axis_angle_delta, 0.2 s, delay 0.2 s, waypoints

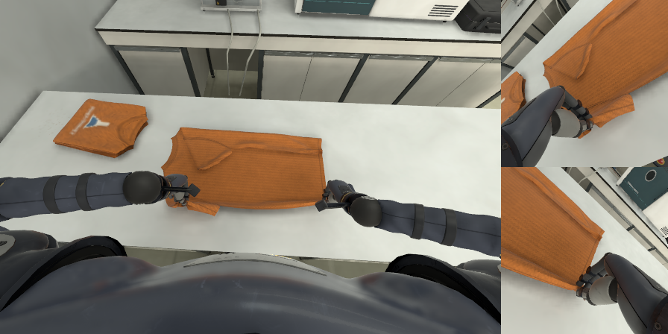R 349 -260 64, -4 0 -100, 100 0 -4, 0, tips 14 38 126, 22 52 126, 4 52 127, -13 47 121, -28 49 109. L 299 230 127, -29 0 -96, -96 0 29, 0, tips 15 -39 125, 21 -51 126, 6 -49 126, -13 -47 122, -27 -49 109. Base. Head 3 62. Camera 114 4 726, 47 3 -88, 5 -100 0

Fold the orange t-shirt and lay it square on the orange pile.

right position: 1.9 0.0 1.1; rotation: -0.05 1.00 0.00 1.5; thumb: 0.5 4.1 -2.2; index: -0.4 -2.1 -1.1; middle: 0.1 -1.4 -0.7; ring: 0.0 0.1 0.1; little: 0.0 0.0 0.0
left position: 4.2 0.0 3.1; rotation: 0.08 1.00 0.03 0.6; thumb: 0.5 -4.0 -2.2; index: -0.1 2.1 -1.0; middle: -0.1 1.3 -0.7; little: 0.0 0.0 0.0
base: 0.0 0.0 0.0
head: 0.1 -0.1
